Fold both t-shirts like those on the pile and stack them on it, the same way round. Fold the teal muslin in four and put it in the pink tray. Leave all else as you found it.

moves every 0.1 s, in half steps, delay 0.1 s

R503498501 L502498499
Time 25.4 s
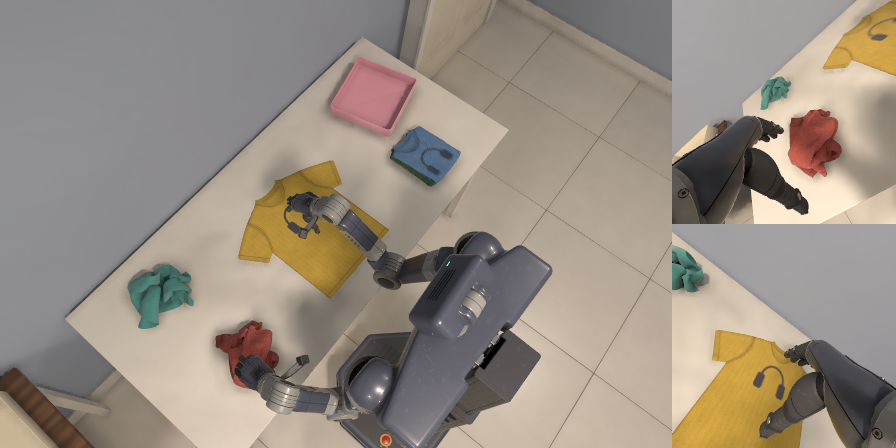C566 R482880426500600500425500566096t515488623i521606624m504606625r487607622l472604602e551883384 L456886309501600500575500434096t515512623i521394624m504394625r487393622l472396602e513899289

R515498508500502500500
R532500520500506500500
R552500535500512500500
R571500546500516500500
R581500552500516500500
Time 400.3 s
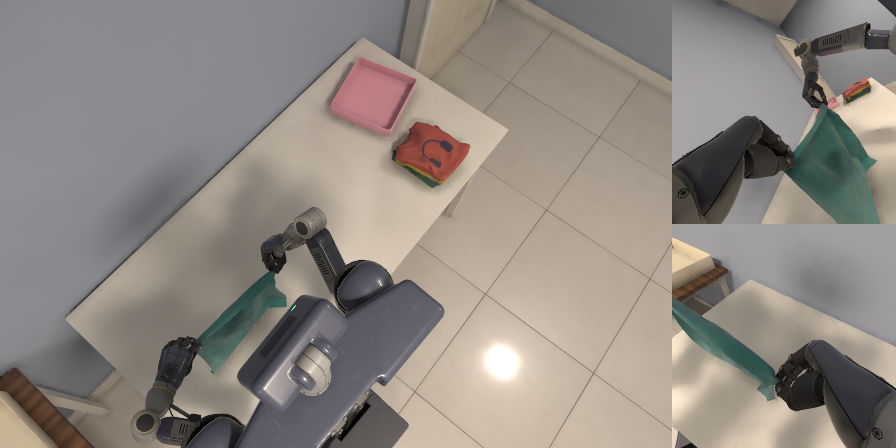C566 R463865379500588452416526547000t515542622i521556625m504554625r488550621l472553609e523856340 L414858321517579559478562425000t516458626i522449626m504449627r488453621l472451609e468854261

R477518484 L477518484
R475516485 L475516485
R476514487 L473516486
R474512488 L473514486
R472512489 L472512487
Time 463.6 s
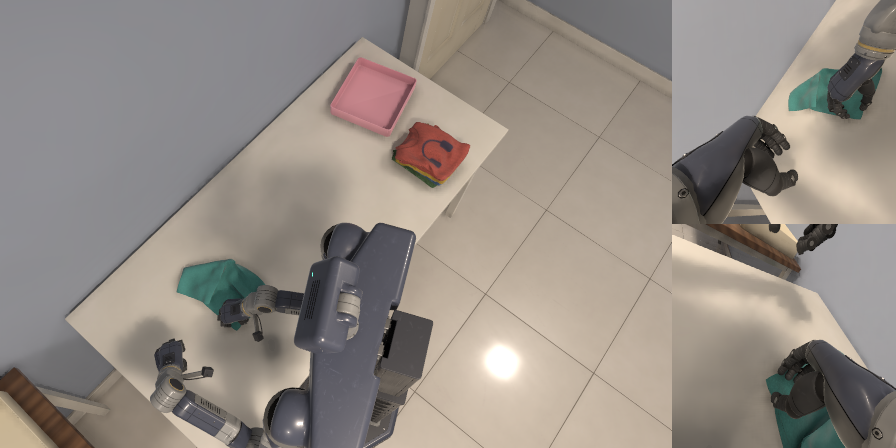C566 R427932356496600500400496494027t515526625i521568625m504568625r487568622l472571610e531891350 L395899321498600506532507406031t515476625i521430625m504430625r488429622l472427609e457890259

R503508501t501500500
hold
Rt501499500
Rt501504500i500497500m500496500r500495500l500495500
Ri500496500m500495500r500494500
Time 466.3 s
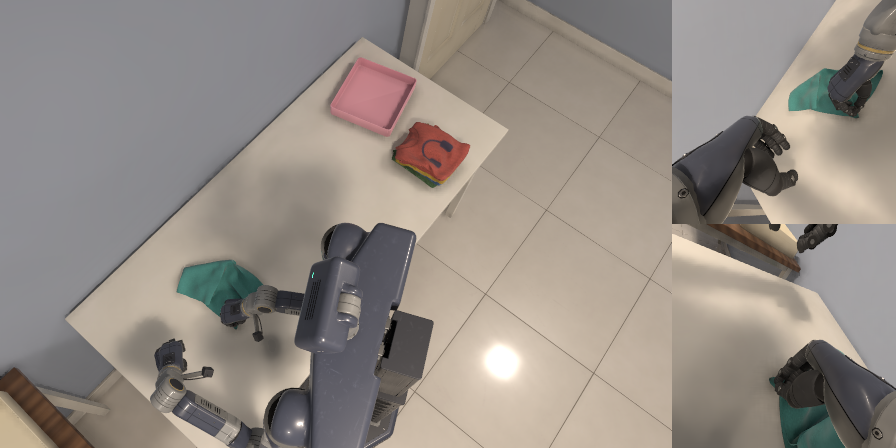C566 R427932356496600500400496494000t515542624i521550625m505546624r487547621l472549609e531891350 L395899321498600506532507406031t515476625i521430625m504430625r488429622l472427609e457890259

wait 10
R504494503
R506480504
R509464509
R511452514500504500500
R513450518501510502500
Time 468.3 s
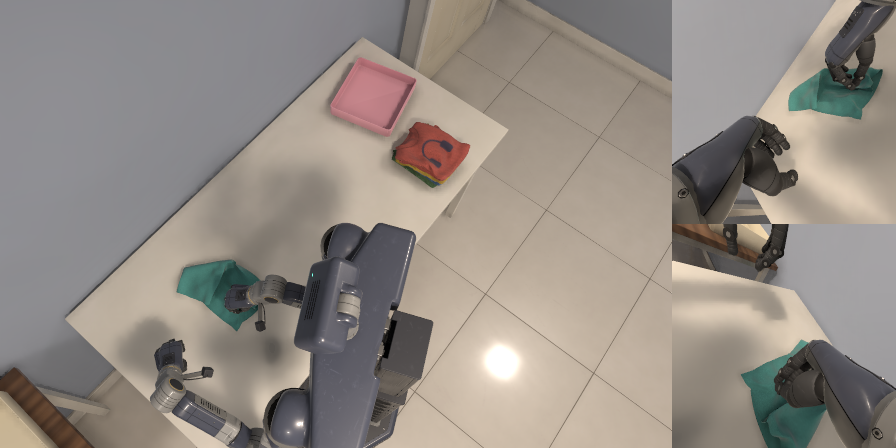C566 R432914363493600500401493508000t515543623i521551625m505547624r487549621l472551609e533889348 L395899321498600506532507406031t515476625i521430625m504430625r488429622l472427609e457890259

R508490507t500503499i500496499m499502501
R504496503500502500500t500500499i500498499
hold
Rt500501499
R502502499500498500500r500501500
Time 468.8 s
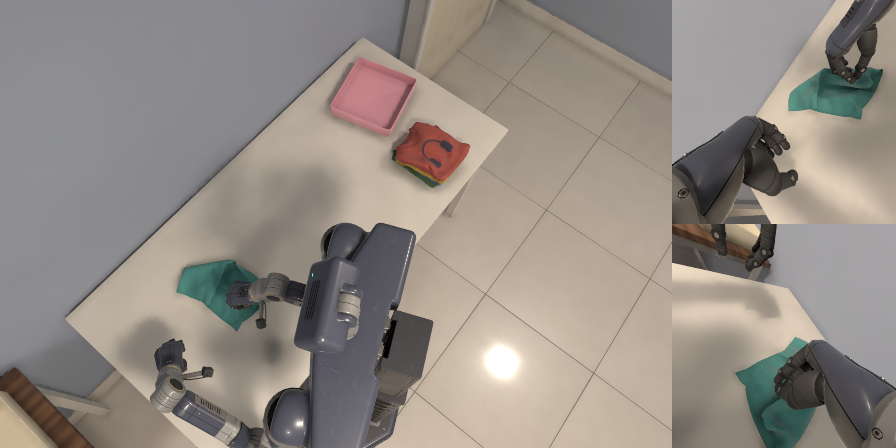C566 R433913365493600501401493511000t515541623i521551625m504549625r487550621l472553609e534889348 L395899321498600506532507406031t515476625i521430625m504430625r488429622l472427609e457890259

R500506496500492500500t500497501i500503501m500505501r500505501l500505501
R496510491500486500500t500488501i501513502m500510501r500512501l499511501
R491516486500478500500t500483501i501517501m500519501r500515500l500517500
R490520485500472500500t500486500i500516500m501514500r501510499
R490524485500470500500i499508499m500510500r500509500l501508500
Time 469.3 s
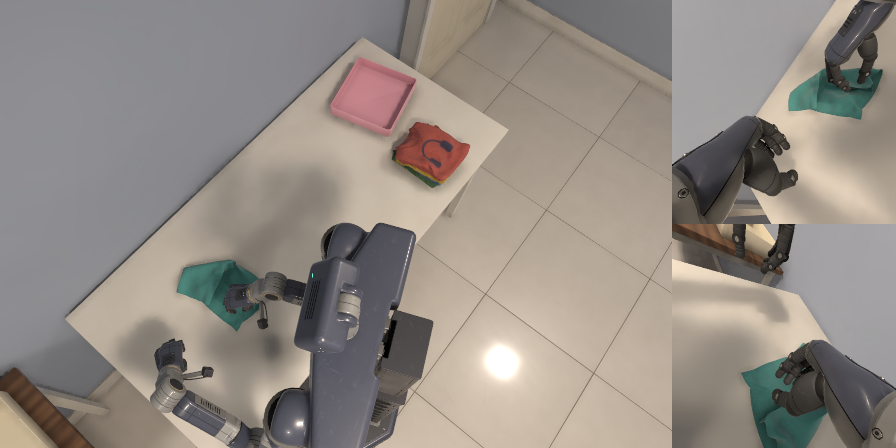C566 R431916362493600500400493498021t515528624i522565627m504563626r487564622l472567609e533890351 L395899321498600506532507406031t515476625i521430625m504430625r488429622l472427609e457890259

R491526486498470501500l501504500
R491528486499470503500
R493528486501470502500
R493530486500474500500
R492534488500478500500
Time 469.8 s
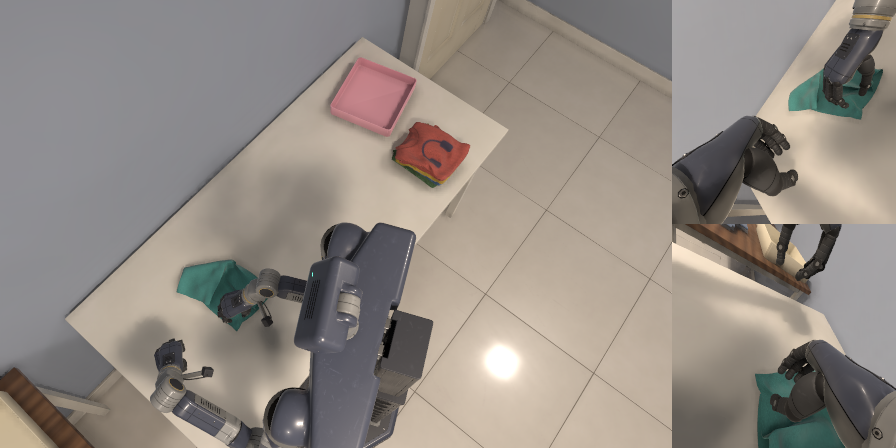C566 R429923358493600498405493469032t515523624i521570626m504570626r487570622l473573609e530893357 L395899321498600506532507406031t515476625i521430625m504430625r488429622l472427609e457890259

R496534491500482500500
R500534496500488500500
R501528497498494501500
R502518499
R503510501500500500500
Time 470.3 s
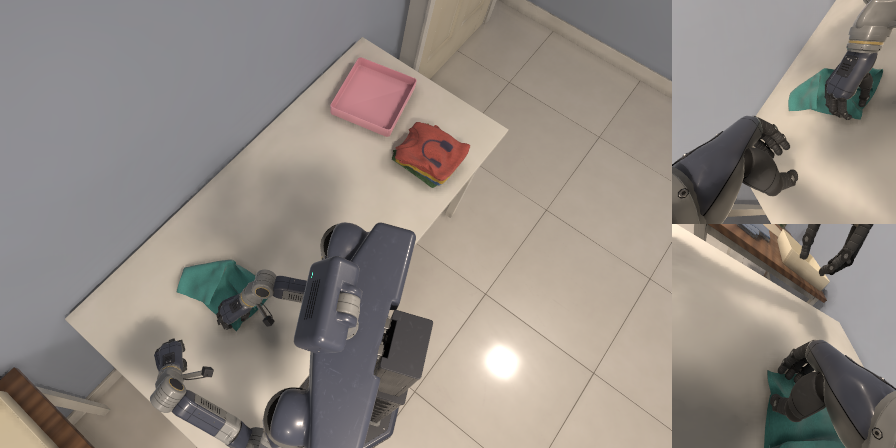C566 R427931356493600497409493458032t515523624i521570626m504570626r487570622l473573609e528894360 L395899321498600506532507406031t515476625i521430625m504430625r488429622l472427609e457890259

hold
Rt501500501
hold
Rt500502501i500494500m500495500r500495500l500496500
Rt500504501m500494500l500495500
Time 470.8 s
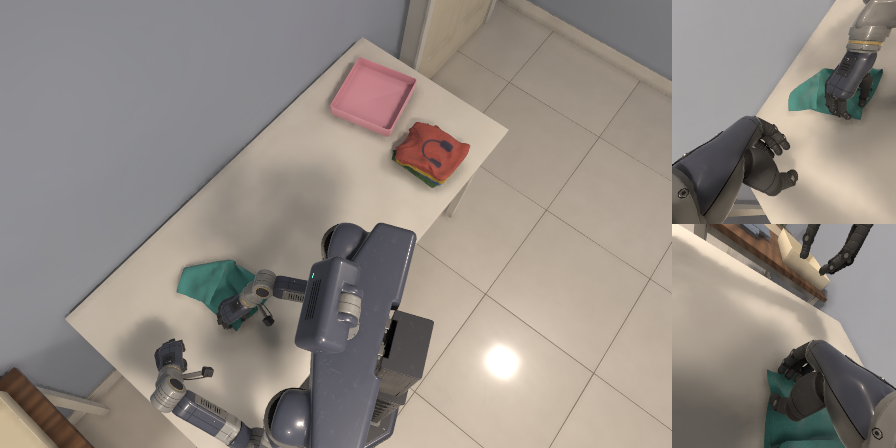C566 R427932357494600497409493458031t515524624i521570626m504569626r487570622l473572609e528894361 L395899321498600506532507406031t515476625i521430625m504430625r488429622l472427609e457890259

Rt500504500i500493499m500494499r500494500l500495500
Rt500505500i500493500m500494500r500494500l500495500
Rt500506500m500494500r500494500l500495500
Ri500495500m500495500r500494500l500495500
Rt500505500i500493500m500494500r500494500l500495500
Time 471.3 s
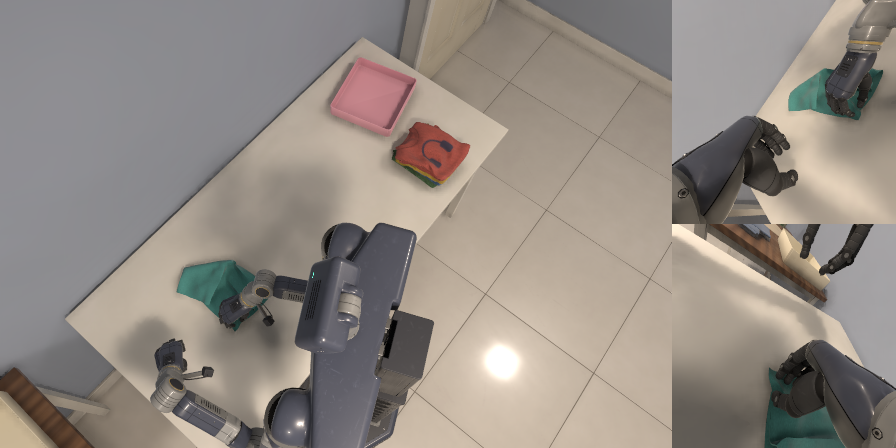C566 R427932357494600497409493458015t515529624i521559626m504559626r487560622l472564609e528894361 L395899321498600506532507406031t515476625i521430625m504430625r488429622l472427609e457890259

Rt500505500i500494500m500494500r500494500l500495500
Rt501505500i500493500m500494500r500494500l500495500
Rt501505500i500493498m500494499r500494500l500495500
Rt501504500i500494498m500494499r500494500l500495500
Rt501501500i500497499m500497500r500495499l500494500
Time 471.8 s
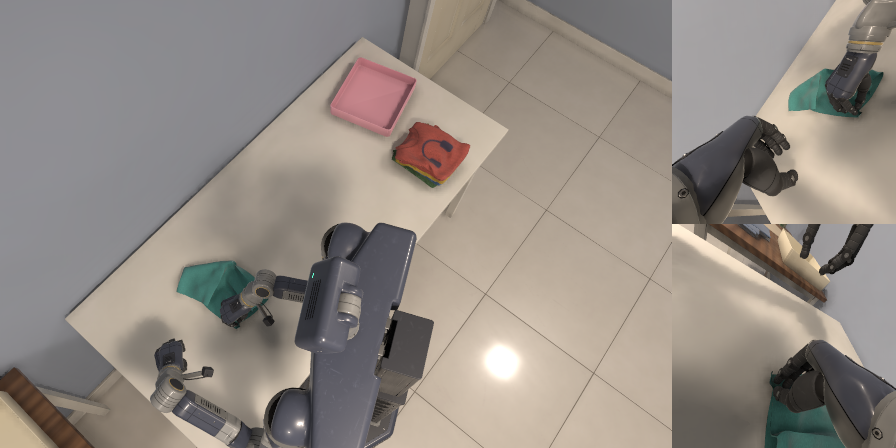C566 R427932357494600497409493458000t514536624i521550625m503551626r487551622l472556609e528894361 L395899321498600506532507406031t515476625i521430625m504430625r488429622l472427609e457890259

Rt501506498i499496499m501498499l500494500
Rt502512497i499493498m501497498
Rt502516495i499491497m501496498
Rm500496498
Rt502516495i498490497m500495498
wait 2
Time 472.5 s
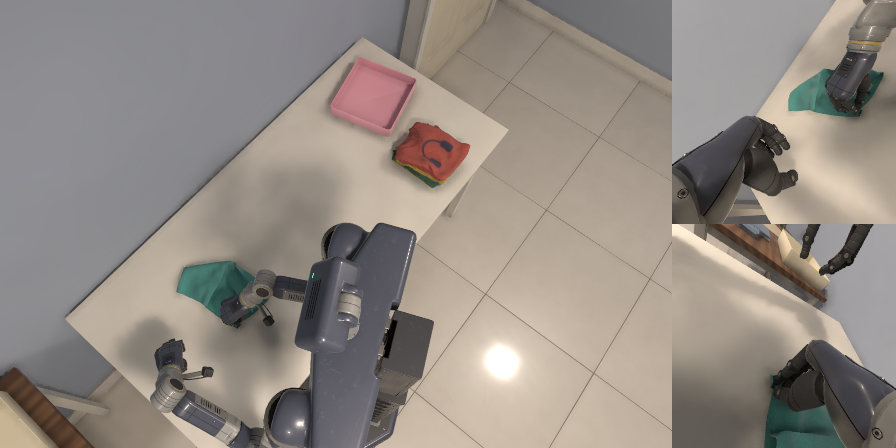C566 R427932356494600497409493458000t514536625i521550625m503549626r487547621l472549609e528894361 L395899321498600506532507406031t515476625i521430625m504430625r488429622l472427609e457890259

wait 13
R503502501
R504492503
R504480505
R507470505
R508466507
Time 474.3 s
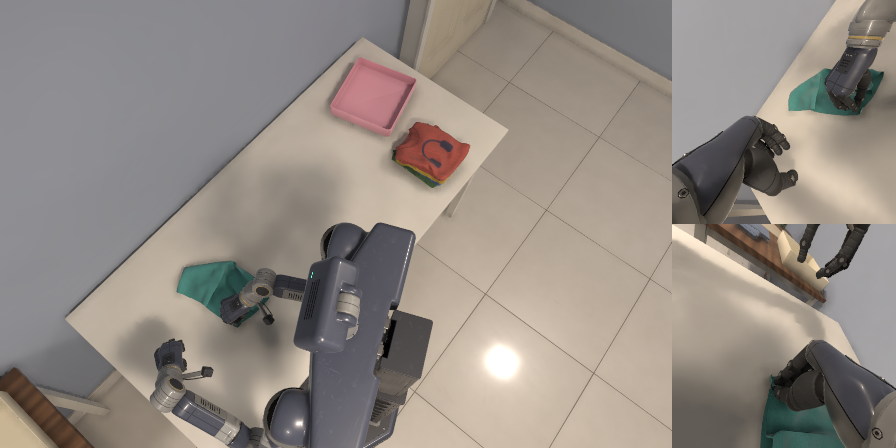C566 R428929357494600497409493458000t514536625i521550625m503549626r487547621l472549609e528894361 L395899321498600506532507406031t515476625i521430625m504430625r488429622l472427609e457890259

R509468509500502500500
R510470511
R511470513500504500500
R512472516
R514474515500502500500
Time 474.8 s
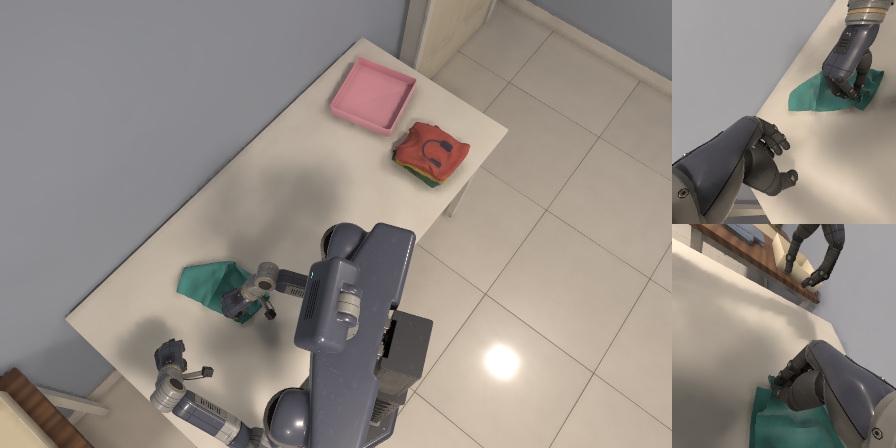C566 R430920360493600497408493460000t514536625i521550625m503549626r487547621l472549609e528894361 L395899321498600506532507406031t515476625i521430625m504430625r488429622l472427609e457890259

R511480513500502500500
R509486509
hold
R503498501
hold
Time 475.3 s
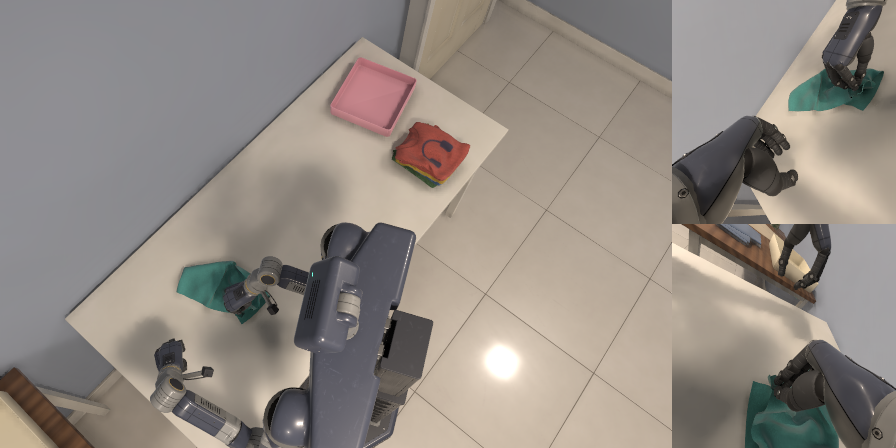C566 R432916362494600497408493461000t514536625i521550625m503549626r487547621l472549609e528894360 L395899321498600506532507406031t515476625i521430625m504430625r488429622l472427609e457890259

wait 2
R508488507500502500500e499500489 L503500501
R515476513499504503500 L504500503
R521464521499504503500 L507500505500502500500
R526456525499504503500 L509500509
R530456530499506503500 L512500512500502500500
